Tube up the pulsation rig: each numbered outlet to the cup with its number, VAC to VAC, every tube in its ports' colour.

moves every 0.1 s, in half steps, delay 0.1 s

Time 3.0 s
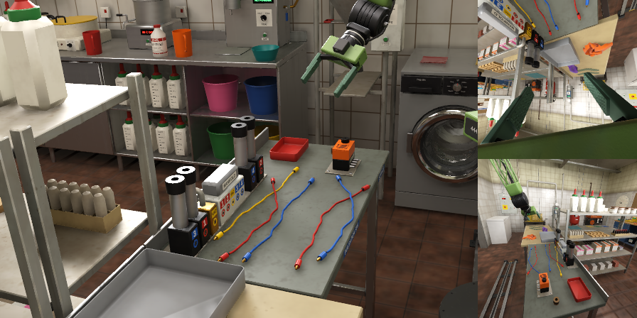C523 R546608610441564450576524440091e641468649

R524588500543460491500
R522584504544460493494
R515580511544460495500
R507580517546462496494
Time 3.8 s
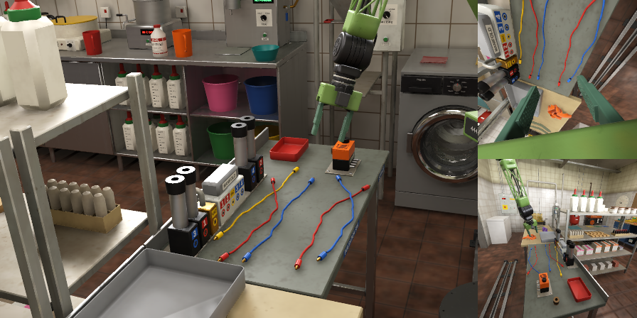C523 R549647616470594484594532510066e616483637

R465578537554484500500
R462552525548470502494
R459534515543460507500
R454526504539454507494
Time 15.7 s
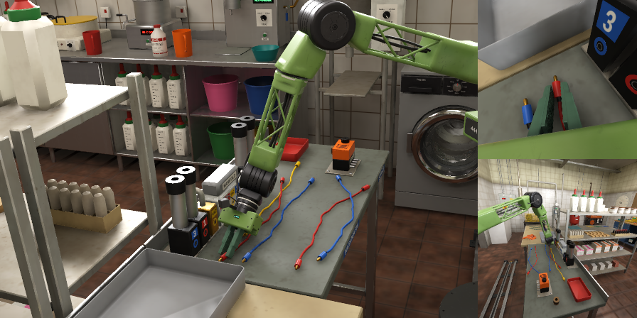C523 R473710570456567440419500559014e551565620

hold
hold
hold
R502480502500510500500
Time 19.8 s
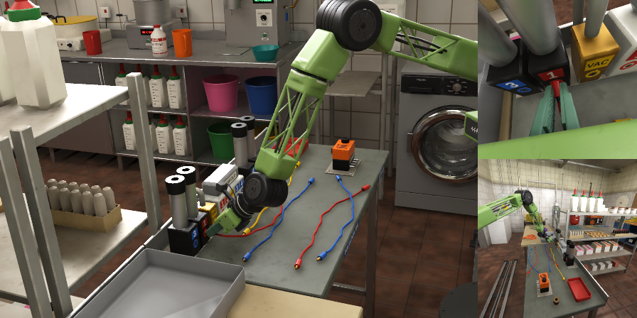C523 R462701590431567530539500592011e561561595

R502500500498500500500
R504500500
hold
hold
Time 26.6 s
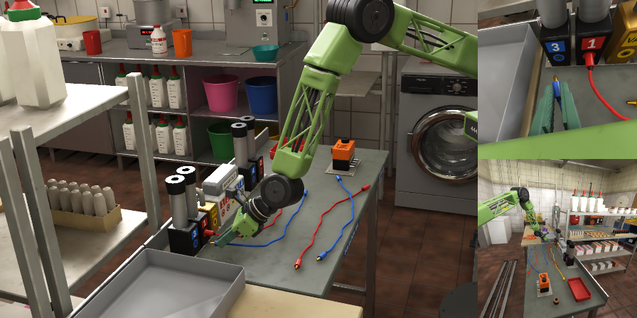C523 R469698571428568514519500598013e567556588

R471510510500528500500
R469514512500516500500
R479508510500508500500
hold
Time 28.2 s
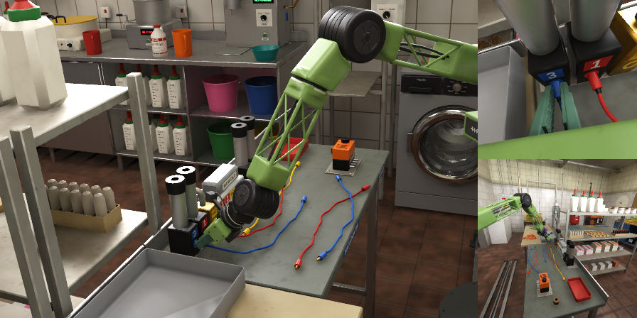C523 R456701576432568529539500592013e562566588

hold
hold
R490498503500500504500
R502498498498500502500
R504500498500500500500
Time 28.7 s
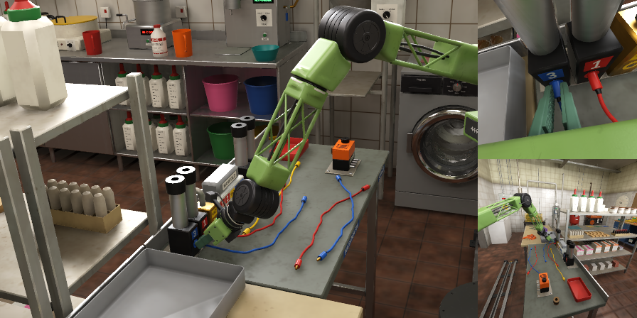C523 R456701576432568529539500592012e562566588

hold
R502500502500500500500
hold
hold
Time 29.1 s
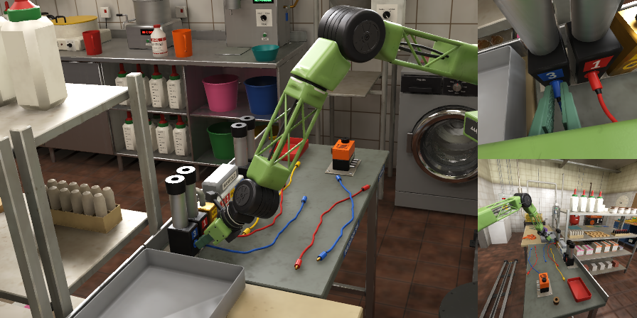C523 R456701576432568528539500592012e562566588

R502500502500500500511
R500500502
hold
R502496500
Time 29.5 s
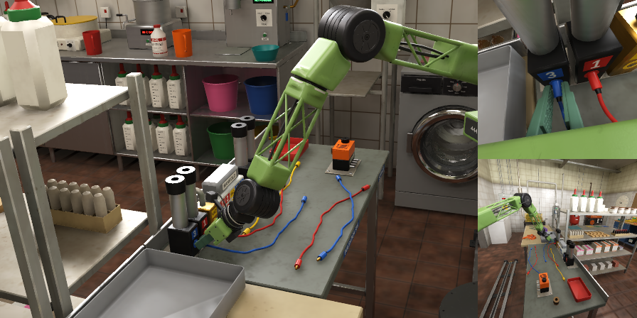C523 R456701576432568528538501592022e562566588

R518476495500498500500
R534458493500492500500
R542454501500480500500
R541466509500470500500
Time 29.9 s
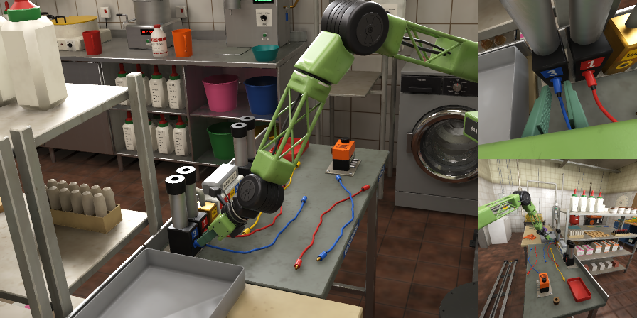C523 R460696575431567526536501593024e565560588

R539472515500466500500
R533478515500468498500
R527488518500468498500
R524494518500468500500
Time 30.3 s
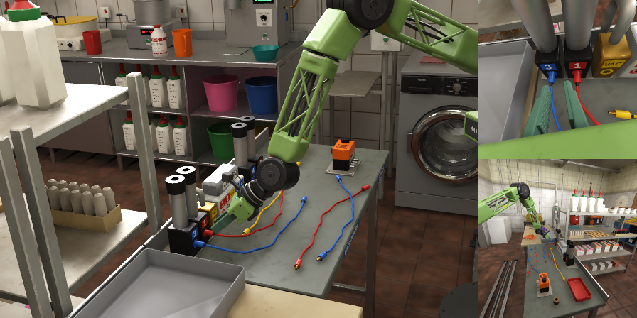C523 R468689578427567509513500599024e568547595

R522494520500468500500
R522494518500468500500
R520498521500468500500
R520498519500466500500
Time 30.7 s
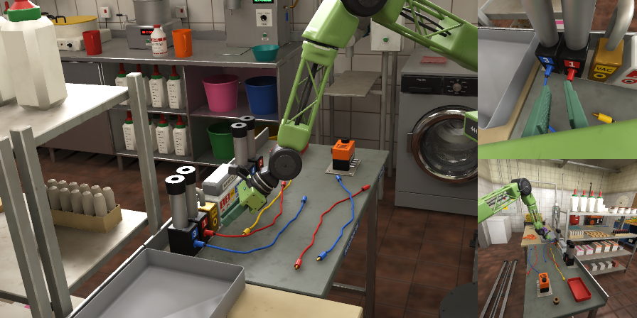C523 R474688582427567492489500599024e568542605

R520500521500466498500
R522500522500464498500
R522502524500464500500
R522502524500462500500
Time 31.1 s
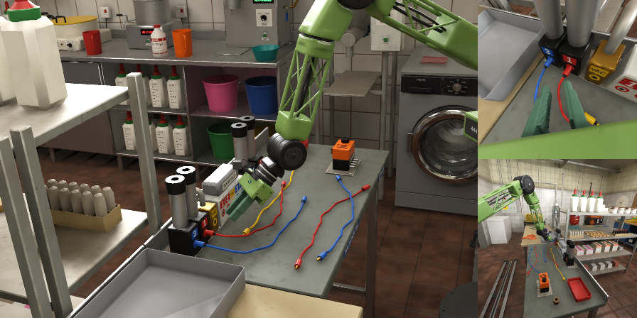C523 R478688586431568474464500593024e565539616

R522506524500460500500
R524508528500460500500
R524510530500458500500
R522510530500456500500
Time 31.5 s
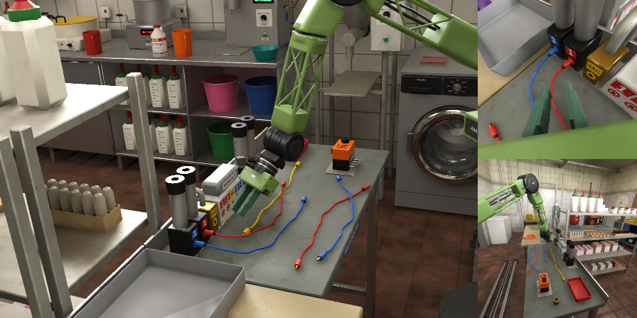C523 R483689592441568456439499579024e562539629

R523514532500456498500
R521518532500458498500
R517522533500462500500
R512522525500470500500
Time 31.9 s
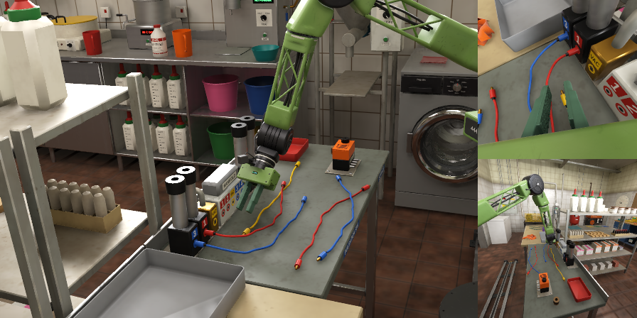C523 R488692599459568440417500556024e559542642

R507520517500478500500
R503510508
hold
hold
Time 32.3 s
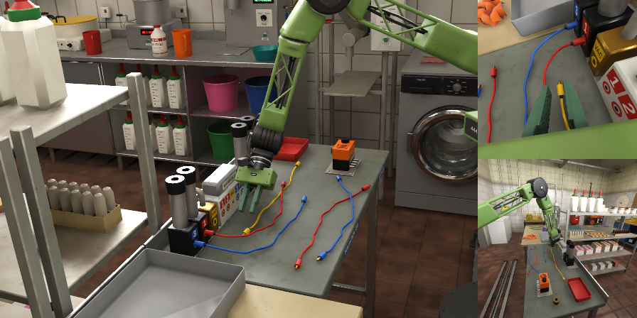C523 R490696603469568434409500542024e555546648

R500500500
R500504500
R497524492500502500500
R493544487500504500500
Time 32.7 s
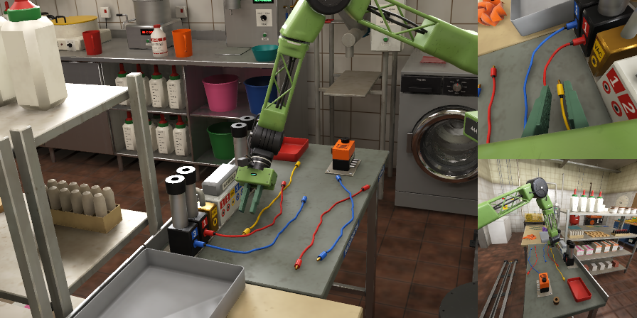C523 R490696603469568434409499542024e555547648

R493556487500506500500
R493550489
R495542492500502500500
R498530496500502500476
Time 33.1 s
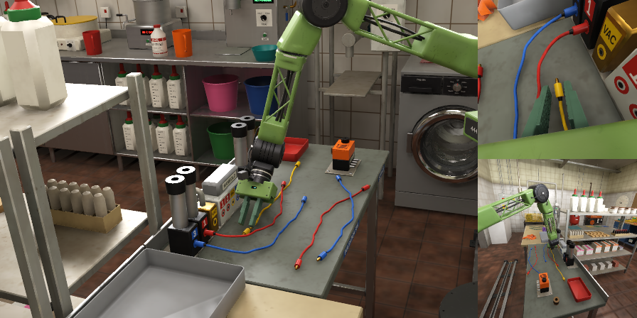C523 R489705601467568435410500545024e551556645

R502516500
hold
hold
hold
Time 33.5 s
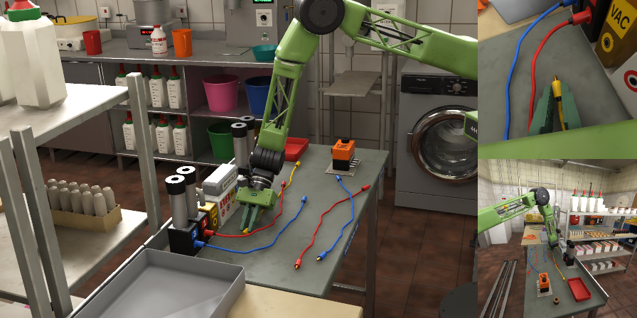C523 R488711600467568435411500545014e550559645

hold
hold
hold
R500480498500510500500
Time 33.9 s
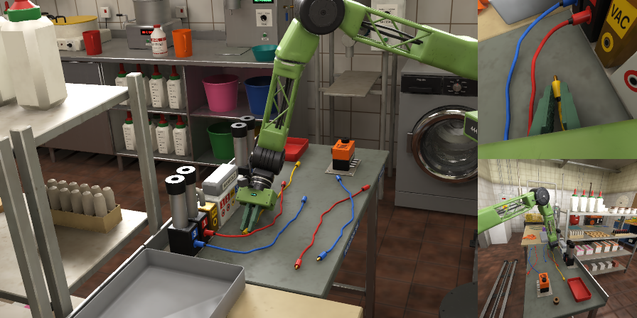C523 R488711600467568435411500545012e550559645

R498462496500522500500
R494458494500532500500
R490470495500542500500
R488478497500546500500
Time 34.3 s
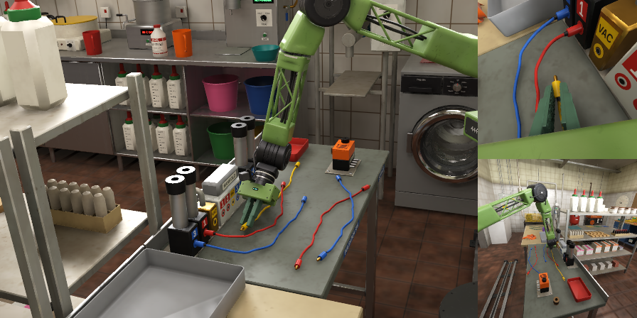C523 R488704600457568440418500558011e553552641

R490482497500548500500
R488488499500548500500
R488490499502546500500
R490492499502546500500
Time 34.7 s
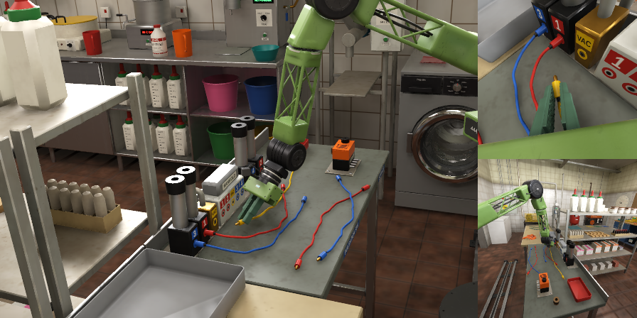C523 R485700599440568458444501583011e557547631

R490494499500546500500
R488496499500546500500
R488496501500546500500
R490496499502544500500
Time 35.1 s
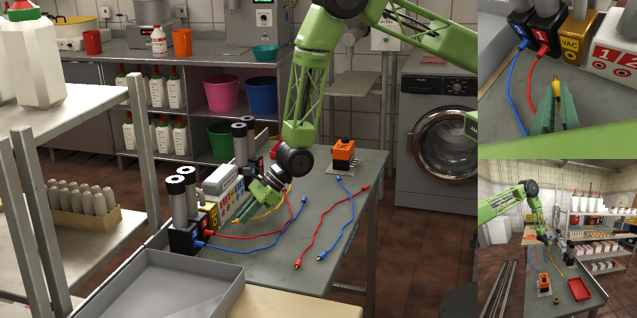C523 R483699599430568481474501597011e561545620

R490496499502544500500
R488498501500544502500
R486500501500542502500
R486504503502540500500
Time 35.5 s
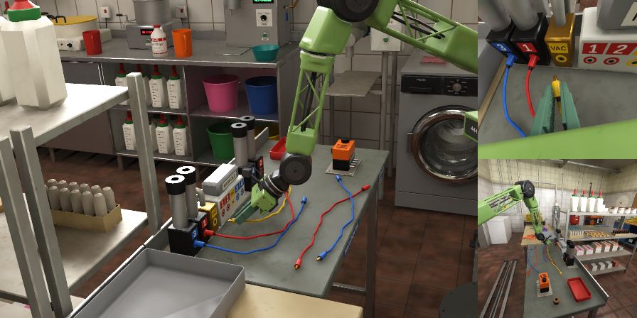C523 R481698599427568505507501600012e563546609

R484506503502538500500
R480510506500532500500
R473512508500522500500
R475510510500512500500
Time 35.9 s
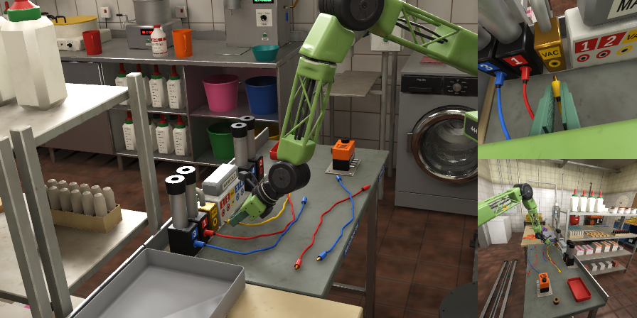C523 R477700600431568525534500594012e564550601

R487506507
hold
hold
hold
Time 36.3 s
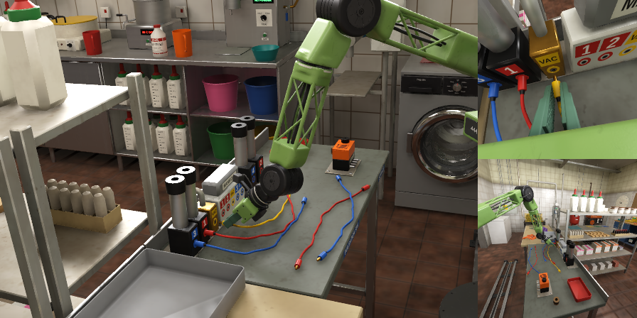C523 R474701602433568528539500592012e562553601

hold
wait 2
R490500503
R482500505
R479502508
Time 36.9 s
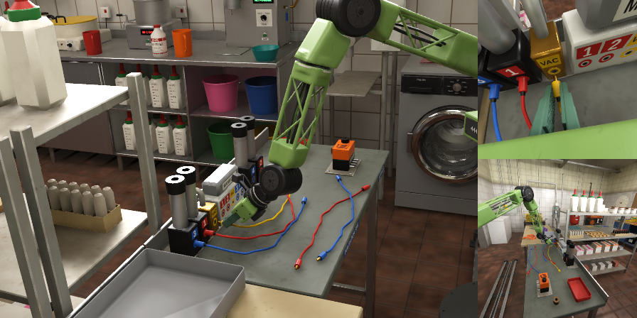C523 R473701602433568528539500592011e562553602

R481500510
R479498510500500502500
R475498510
R471498510502500506500
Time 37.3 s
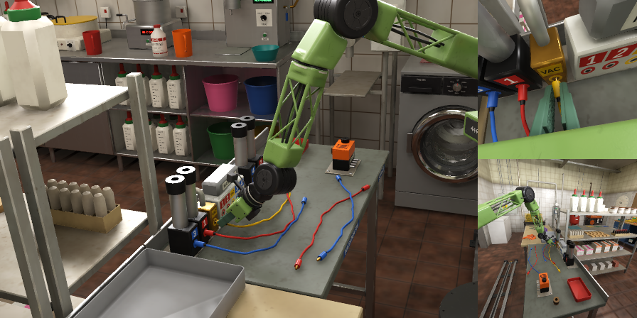C523 R469701603433569528539500592011e561555603

R469498511
R469498511
hold
hold
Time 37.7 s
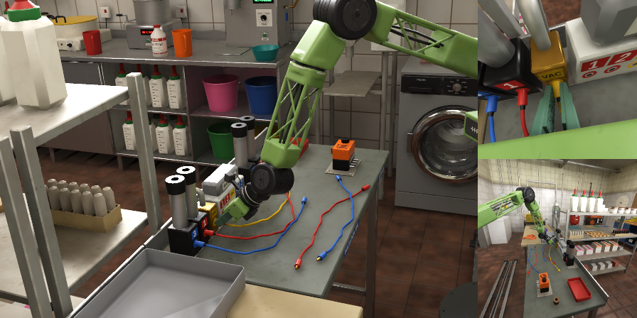C523 R468701604433568529539500592011e560556604

R490498503500500504500
R502500498500500502500
R504500498
R504500500500500500500
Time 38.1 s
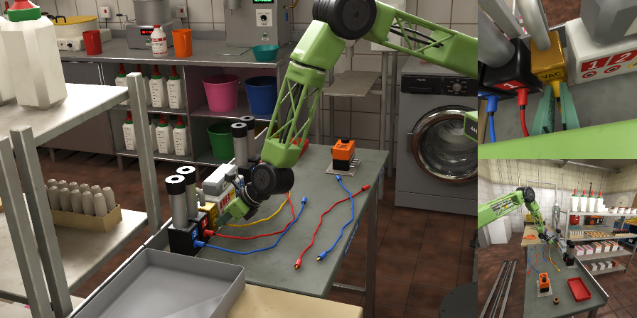C523 R468701604433568529539500592011e560555604

hold
hold
R502500500500500500513
R500500500
R500500500
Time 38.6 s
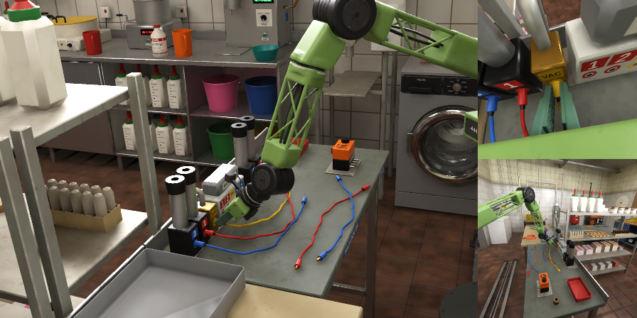C523 R468701604432568528539500592014e560555604

R504496502
R520478498500502498500
R538460501500508498500
R564448525500522500500
